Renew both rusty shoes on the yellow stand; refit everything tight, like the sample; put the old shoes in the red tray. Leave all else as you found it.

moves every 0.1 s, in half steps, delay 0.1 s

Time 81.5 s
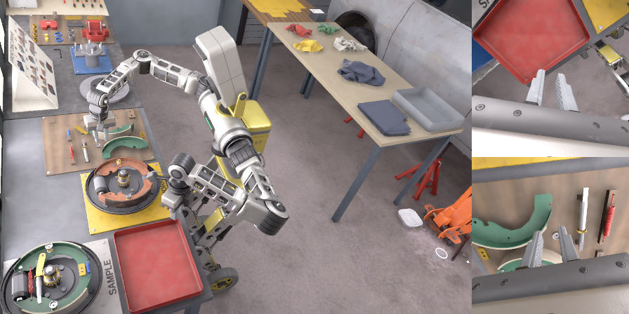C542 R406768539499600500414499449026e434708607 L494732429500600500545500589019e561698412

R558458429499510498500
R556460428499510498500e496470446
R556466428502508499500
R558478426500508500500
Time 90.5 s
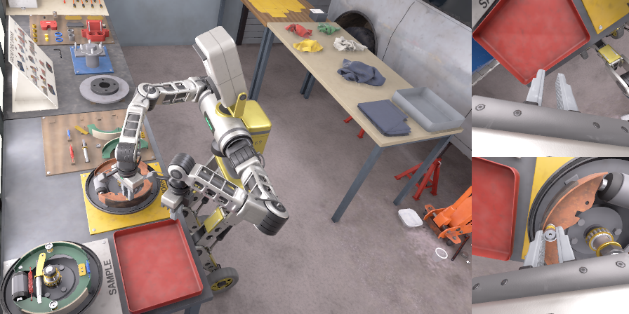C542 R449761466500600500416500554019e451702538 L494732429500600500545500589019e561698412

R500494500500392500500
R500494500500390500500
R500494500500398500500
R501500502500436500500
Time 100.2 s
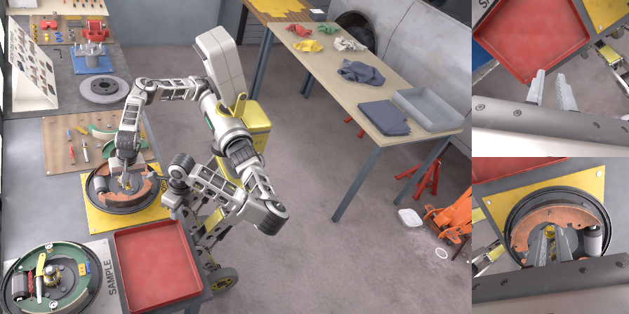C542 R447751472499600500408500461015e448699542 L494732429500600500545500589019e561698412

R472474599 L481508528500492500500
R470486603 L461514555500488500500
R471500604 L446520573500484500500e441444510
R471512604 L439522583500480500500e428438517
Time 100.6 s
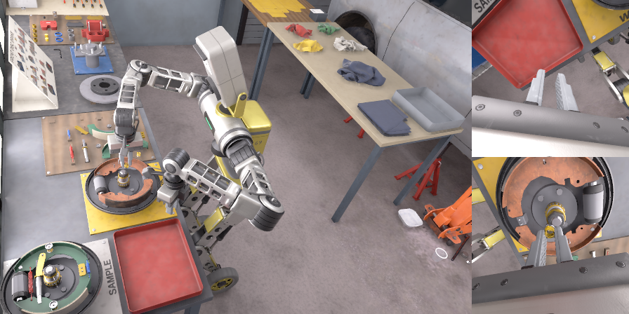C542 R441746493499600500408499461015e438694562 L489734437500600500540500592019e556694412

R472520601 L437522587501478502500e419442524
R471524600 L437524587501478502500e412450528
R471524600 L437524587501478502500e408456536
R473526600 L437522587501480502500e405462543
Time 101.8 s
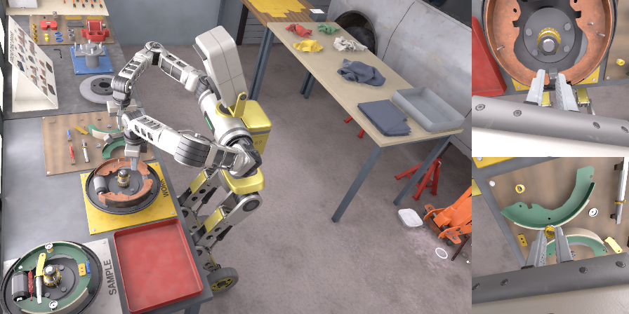C542 R423761559500600500408500461015e443706626 L448749494501600500493500600019e500674443

R471524600 L439530583500482503500
R471526600 L443532578501484502500
R472528599 L456536559500486500500
R475532592 L471540535500488500500
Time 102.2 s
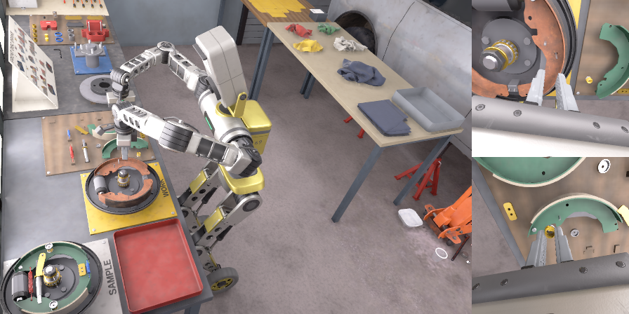C542 R417767581500600500408500461015e454711640 L435756511500600500480500598019e486679462

R480544571 L486534515
R487556544 L497526502
R494558519 L500522497
R499552506 L500522497
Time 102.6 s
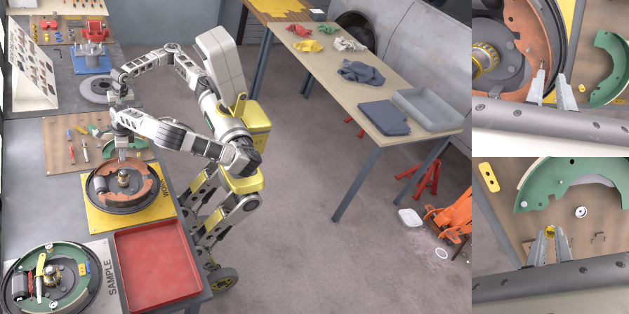C542 R413777594500600500408500461015e462714647 L433763514500600500476500597019e482684467

R500540500
R499528498 L500504500
hold
hold
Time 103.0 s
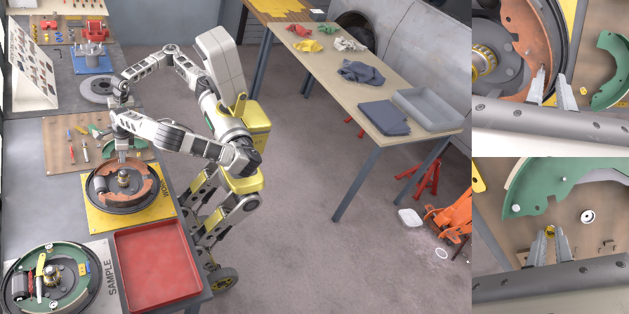C542 R413785594500600500408500461015e461716646 L433765514500600500476500597019e481685467

R500500500
hold
R500500500500500500511
hold
hold
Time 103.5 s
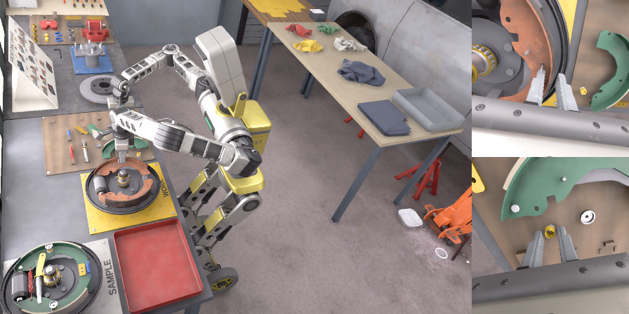C542 R413785594500600500408500461026e461716646 L433765514500600500476500597019e481685467

hold
hold
hold
L500500500500500500481
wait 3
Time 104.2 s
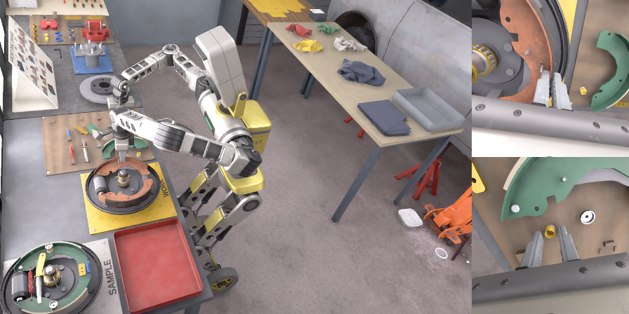C542 R413785594500600500408500461026e461716646 L433765514500600500476500597006e481685467

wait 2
R500488500 L500482500
R500474500e501488502 L500464500e503492498
R500460497500498500500 L500452500e513476501
R499456491500492500493 L500450500
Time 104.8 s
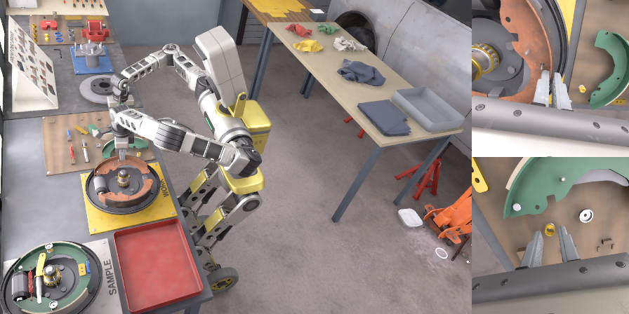C542 R413782594500600500408500461026e461715646 L433762514500600500476500597006e482684466

R496466478500464500500 L500440500
R493476463500436500500 L502434496
R492486447500426500500 L516440474
R490490438500424500500 L530454449
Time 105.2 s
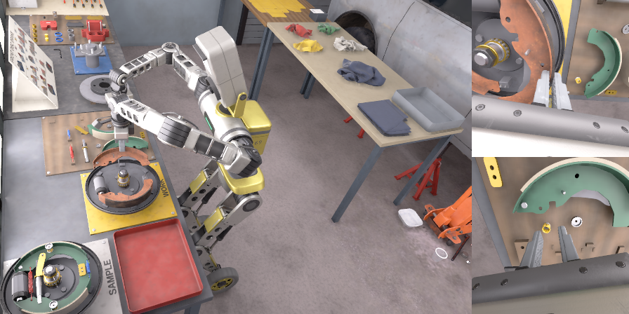C542 R412775590500600500421500438026e459713644 L433750514500600500476500597006e485678467

R489494437500422500500 L544474427
R489494439500422500500e460490457 L551492417
R490496441500422500500e463486455 L555500412
R491496443500422500500 L555504412e561494427
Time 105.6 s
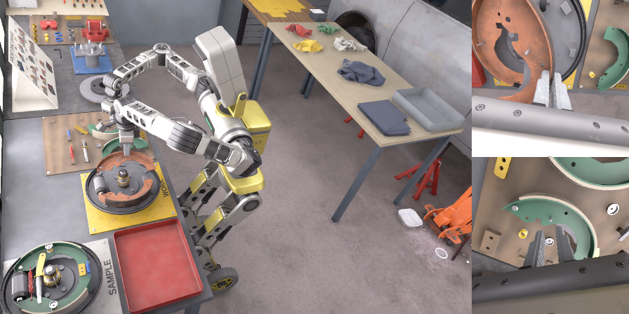C542 R410773576500600500468500405019e450712636 L442744500500600500476500597006e494672453

R493496449500430500500 L553510413e562498431
R493494456498442501500 L552512414e563500433
R495500476498466501500 L552520414e565512436
R497500492 L552524414e566518441
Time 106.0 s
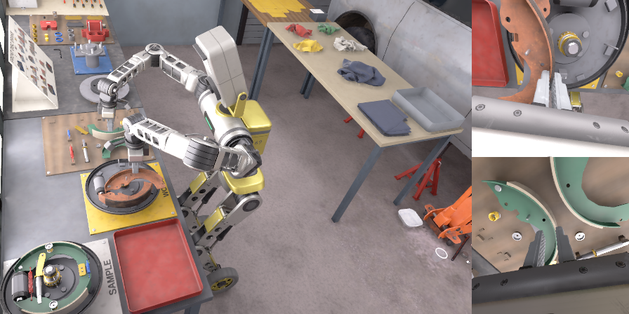C542 R408772565500600500520500402019e444709627 L453746480500600501476499597006e508672437

R500500500 L549532418e564528442
R500498500500500500500 L549540421e560546440
R500500500 L547550425e558568436
L545556429e558572444
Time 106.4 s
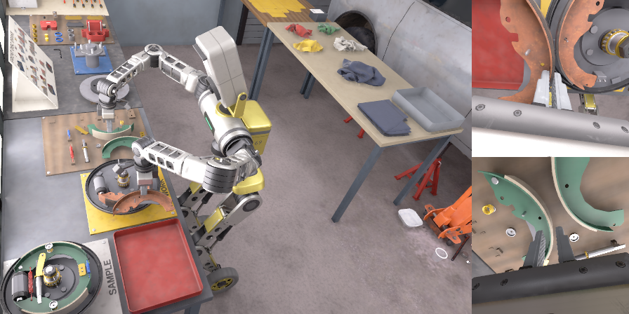C542 R407772564500600500525500403019e443709626 L464753462500600501476499597006e522679423

L543558433e558572454
R501500502 L537556439e554562466
L526548457e535548480
L514538475e521534488
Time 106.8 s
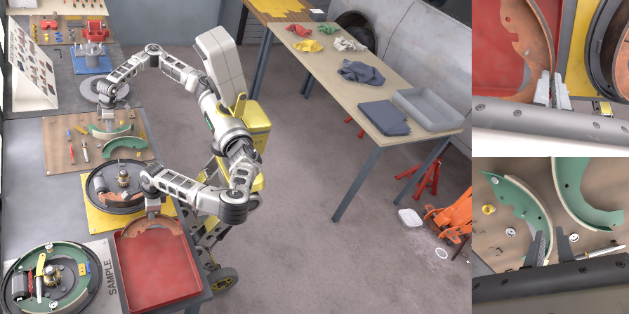C542 R407772564500600500525500403019e443709626 L473766447500600501476500597006e534695413

L506520491e510520493
Le503504498
hold
hold
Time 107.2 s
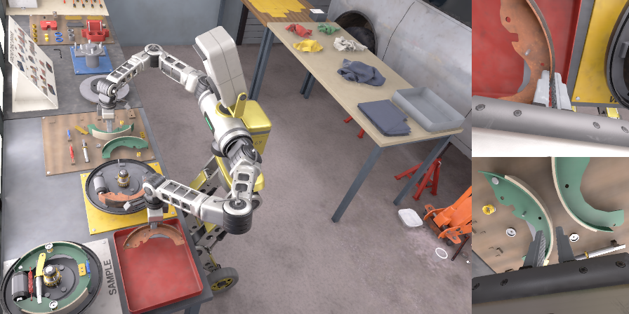C542 R407772564500600500525500403019e443709626 L475772444500600500476500597006e537700411

L494512495498498501500
L489526491498496501500
L491534494
L497536500
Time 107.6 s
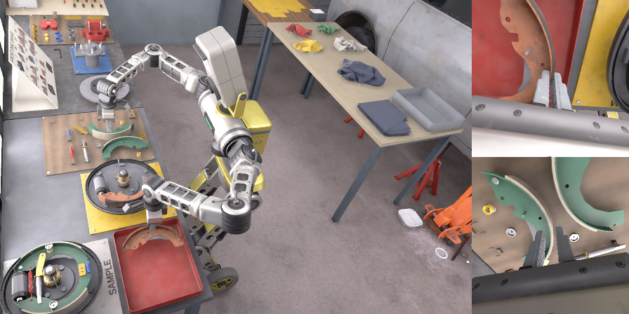C542 R407772564500600500525500403019e443709626 L474774443500600500475500597006e536701411

L500532500
L500522500
L500510500
hold
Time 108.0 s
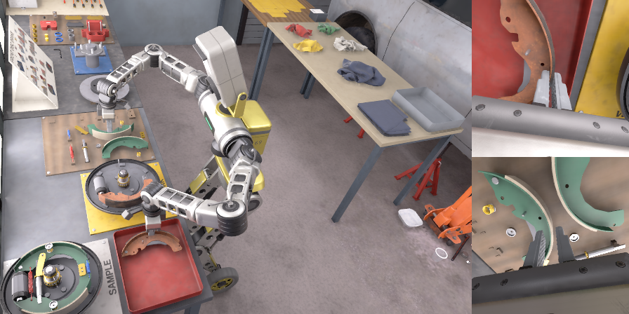C542 R407772564500600500525500403019e443709626 L474781443500600500474500597006e534703411

hold
L500500500500500500513
hold
hold
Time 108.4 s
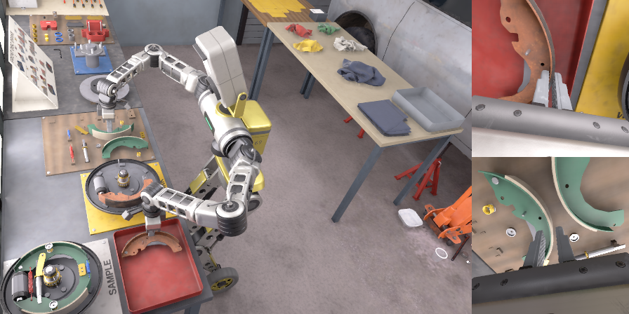C542 R407772564500600500525500403019e443709626 L473782443500600500474500597019e534703411

hold
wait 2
R500508500 L500480500
R500516500 L500460503500498500500
R502526499 L486444518500490500500
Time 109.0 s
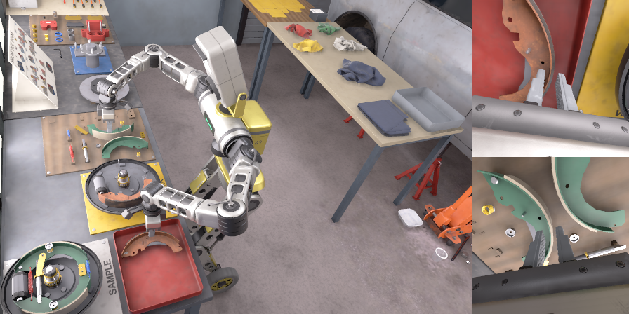C542 R407773564500600500525500403019e443709626 L473779443500600500474500597019e534703411

R502532499 L470436534500484500500
R498534501 L455432547499480498500e447456523
R500530503 L446432556500478500500e436454531
R500516500 L439440563500476500500e431456537
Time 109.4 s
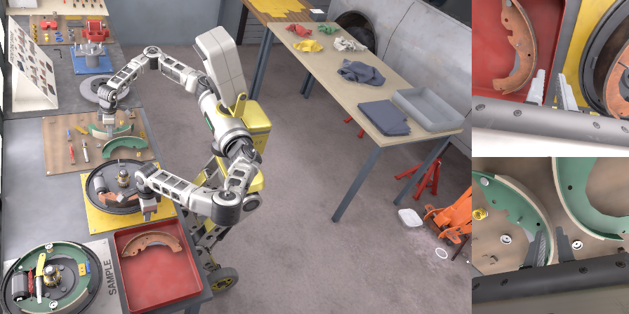C542 R408780564500600500525500403019e443712626 L466765451500600499462500593019e528696414

L442456564502474499500
L454488550502480499500
R500500500 L469518532501488502500
L484530516501494502500
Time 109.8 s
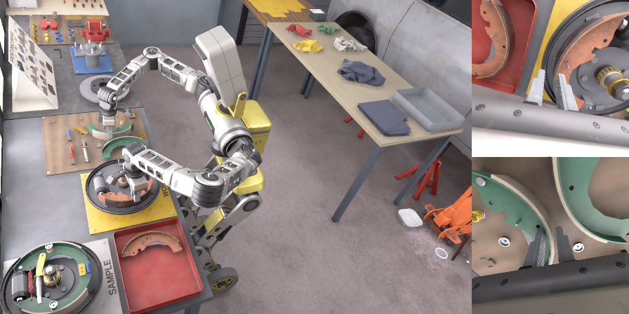C542 R408781564500600500525500403019e442712626 L455759463500600500448500585019e514689422

L496528505
L500524500
L502520499
L500512500
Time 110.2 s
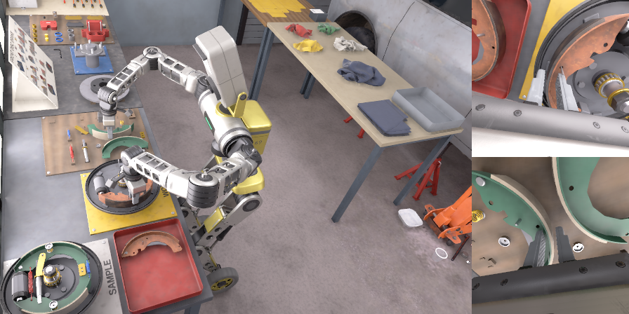C542 R408781564500600500525500403019e442712626 L454764464500600500446500584019e511692423

hold
hold
hold
R500500500500500500481 L502500499
L502500499500498500500
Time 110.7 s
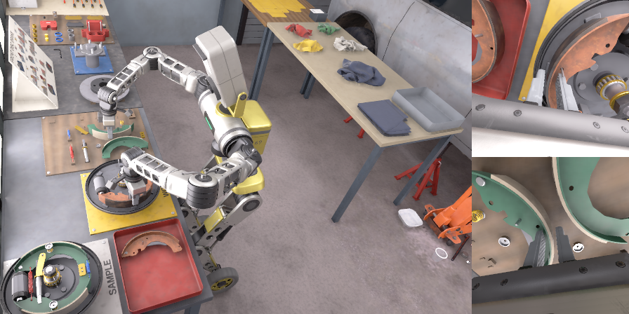C542 R408781564500600500525500403019e443712626 L454765464500600500446500584019e510692423

hold
hold
L500500500500500500481
hold
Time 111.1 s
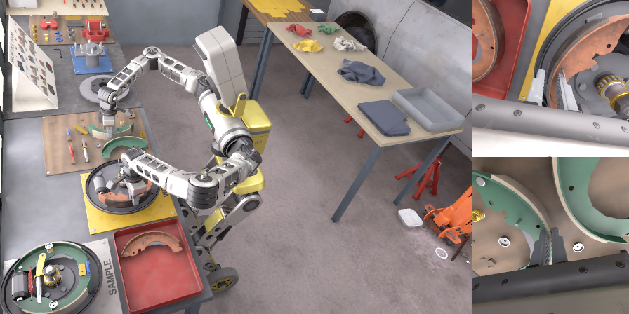C542 R408781564500600500525500403006e443712626 L454765464500600500446500584018e511692423

hold
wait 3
R500488500 L500482500
R500476500 L500464500
R500468500 L500452500
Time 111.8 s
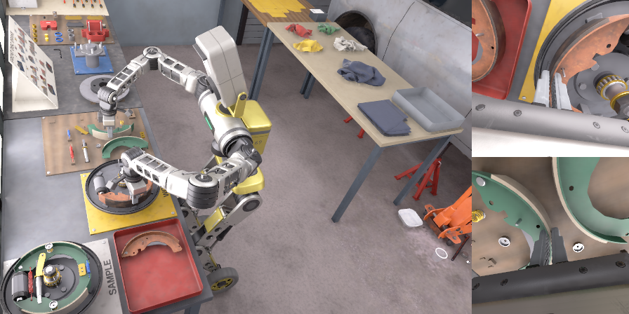C542 R408781564500600500525500403006e443712626 L454764464500600500446500584006e511692423

R502464499500502500500 L502452496
R502456496502508499500 L508452484
R503450493502520499500 L520454466e538482488
R509448481500546500500 L536472440
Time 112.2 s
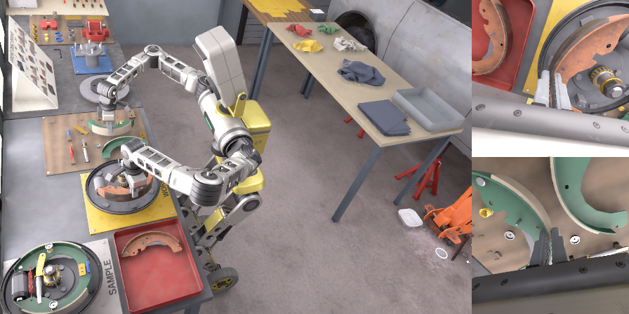C542 R408773564500600500522500402006e443710626 L455754463500600500446500584006e514689422

R516452471501570502500 L547492422
R521452460501580502500 L552508414
R523454457500582500500 L553514413
R521458458500584500500 L552520414
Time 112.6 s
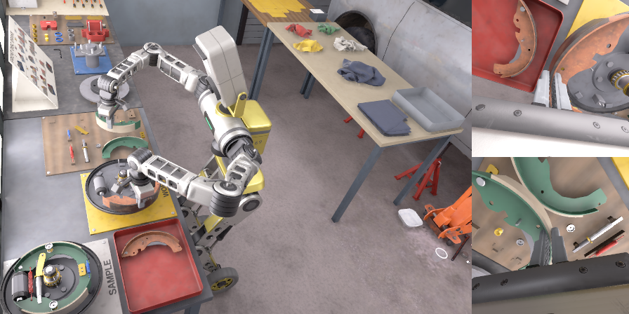C542 R411763558500600500477500403006e442706623 L464752447500600501446499584006e529691415

R521460458502584499500 L552524414
R521464458502586499500 L552526414
R523468457500586500500e492472469 L552526414e567532491
R523470457500586500500e494470467 L550526415
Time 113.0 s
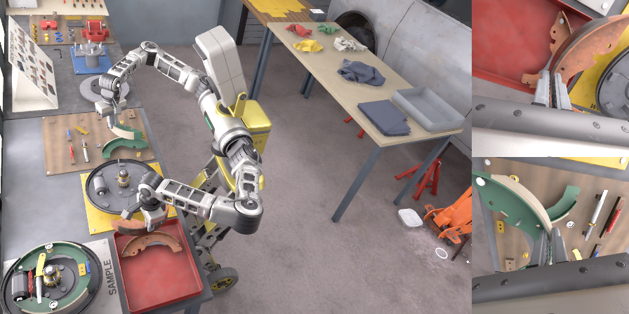C542 R415754548500600501423500436006e439702616 L475757428500600501446500584006e545700410

R523472454500586500500e492474461 L550524415498498501500
R524478451500586500500e492478461 L550526415
R526480450500586500500e494476460 L550526415
R529482447499586498500e495476455 L549526418
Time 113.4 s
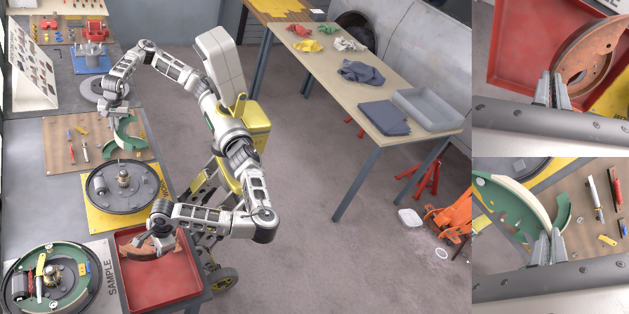C542 R420749538500600501400500495006e437696608 L486763410499600500445500584006e559707410

R530482442499584498500e497474451 L545526426
R529484445500584500500 L532528448
R527486449500586500500 L518528470
R525490453500586500500 L508516487
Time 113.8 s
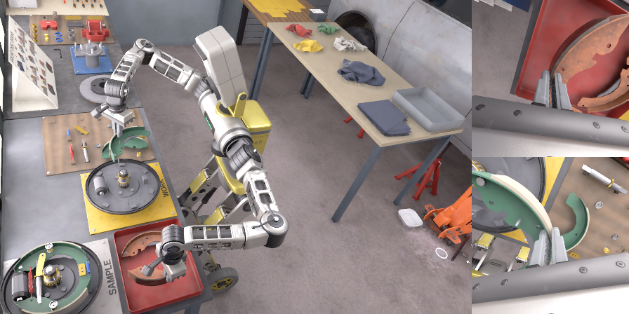C542 R427745526500600501417500555006e436690598 L496769394499600500445500584006e566712411

R521498458500584500500
R519512464500570500500 L498498501
R516526471498554501500 L498498501
R510544483498532501500e497508482
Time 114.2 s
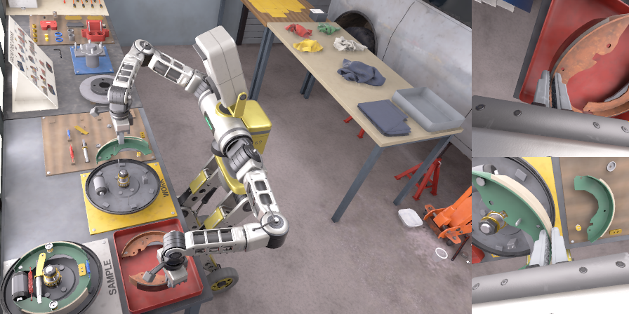C542 R431746517500600501463499593006e437687588 L496771392500600500445500584006e566712411

R504554492e494516492
R502544499e493518497
R501526502e496510501
hold
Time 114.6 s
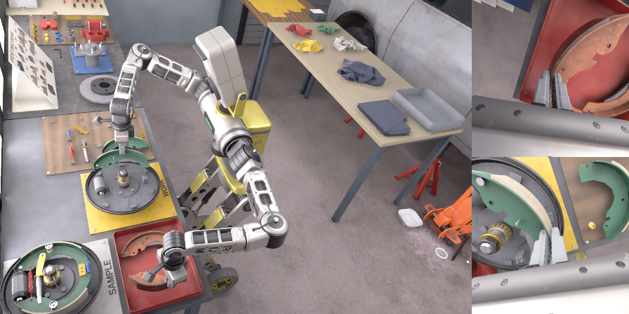C542 R433756514500600500476499597006e436690585 L496771392500600500445500584006e566713411

R500500500499500498500
hold
hold
L501514502
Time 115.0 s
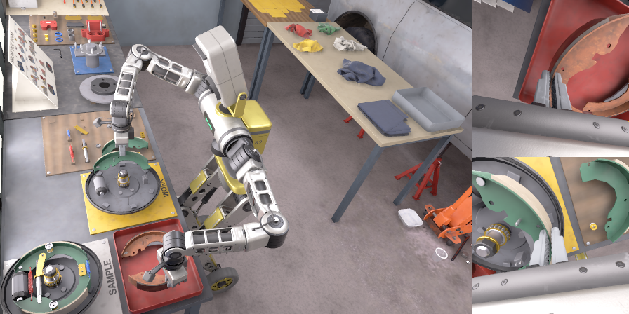C542 R433757514500600500476500597006e435691585 L496771392500600500445500584006e566712411

L501530502
L500538500
L500534500
L500528500
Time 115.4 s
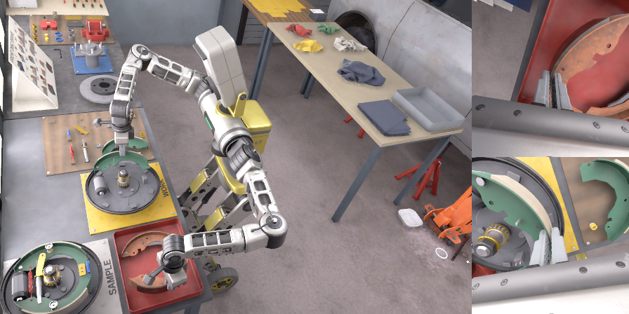C542 R433757514500600500476500597006e435691585 L496777393500600500445500584006e566713411

L498520501
L498510501
L500502500
hold
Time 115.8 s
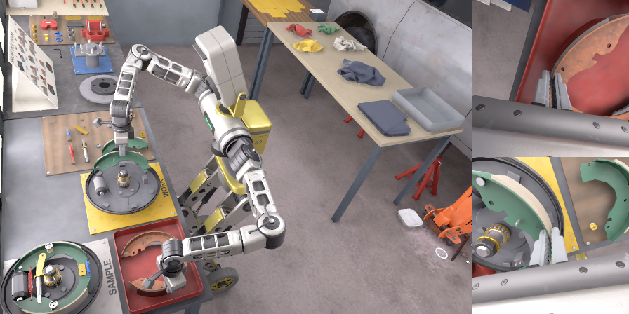C542 R433757514500600500476500597006e435691586 L496782393500600500445500584006e565713411

hold
L500500500500500500513
hold
hold
hold
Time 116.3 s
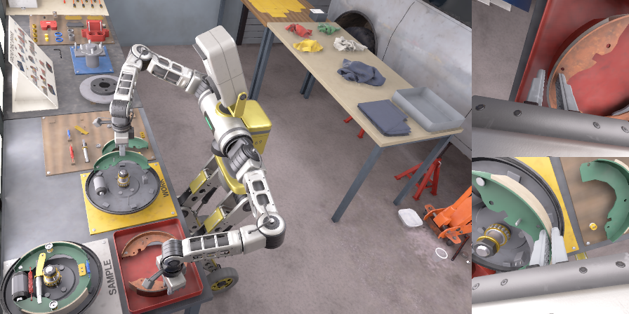C542 R433757514500600500476500597006e435691585 L496782393500600500445500584019e565713411

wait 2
R500500500
R500502500
R500506500
R500508500
R500508500
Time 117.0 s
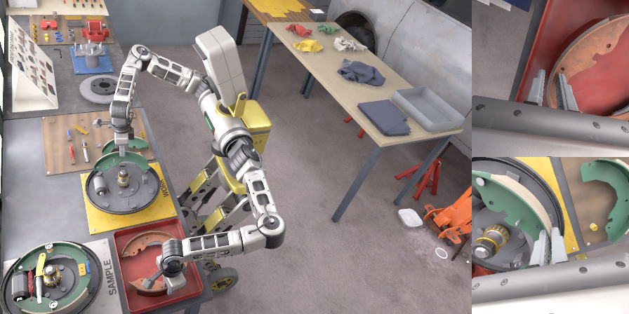C542 R433758514500600500476500597006e435691585 L496782393500600500445500584019e565713411

R500508500
R500508500
R502508499
R502508499
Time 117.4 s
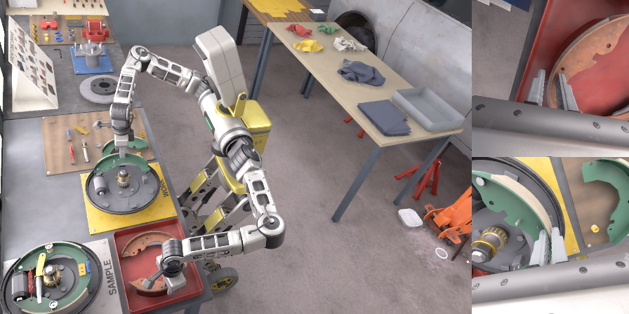C542 R433760514500600500476500597006e435692585 L496782393500600500445500584019e565713411

R500508500
R500508500
R500508500
R500508500
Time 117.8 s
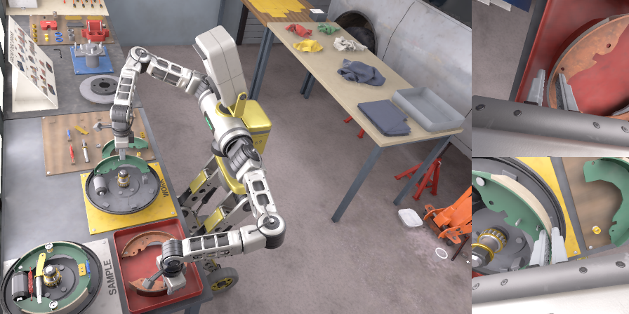C542 R433763514500600500476500597006e434693585 L496782393500600500445500584019e565713411

R500508500
R500508500
R500508500
R502506499
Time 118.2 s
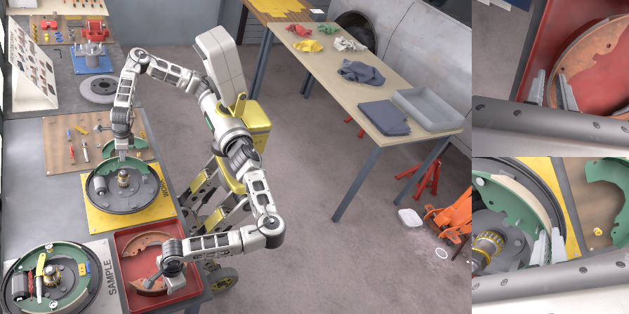C542 R433765514500600500476500597006e434694585 L496782393500600500445500584019e565713411

hold
hold
hold
R500500500500500500513
hold
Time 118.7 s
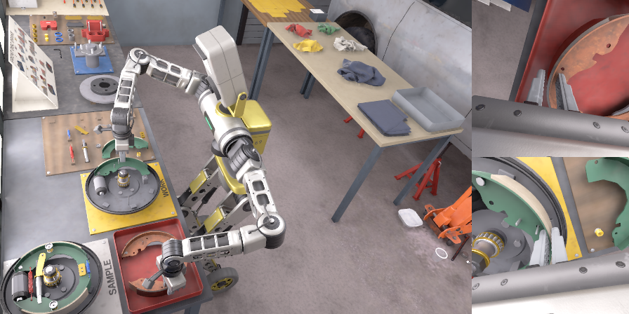C542 R433766514500600500476500597006e434695585 L496782393500600500445500584019e565713411

hold
hold
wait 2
R501488502 L500480500
R501478502 L500460500
